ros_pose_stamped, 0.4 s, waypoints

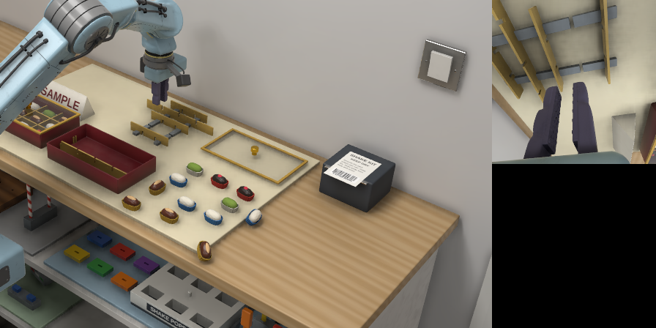R 618 -81 972, 0 0 -100, -100 1 0, 14. Camera -643 -1139 1850, 71 45 -54, 58 -81 8
pose: {position: {x: 0.6177, y: -0.0812, z: 0.9716}, orientation: {x: -0.705, y: 0.709, z: 0.001, w: 0.000}}
gripper: {position: 0.0140}

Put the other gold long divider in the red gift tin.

pose: {position: {x: 0.6751, y: -0.0819, z: 0.9525}, orientation: {x: -0.705, y: 0.709, z: -0.002, w: 0.001}}
